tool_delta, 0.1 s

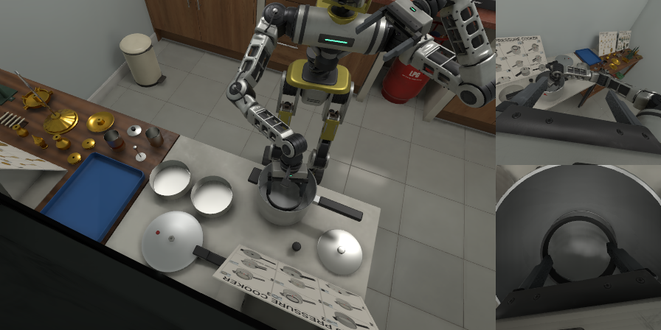R 145 858 397, -2 96 -28, -100 0 6, 102. L 342 443 644, -82 43 -37, -42 -3 91, 110. Base. Camera 941, 1 86 51, 100 -2 0

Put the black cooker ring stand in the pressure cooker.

R490500536500500500503 L500500500
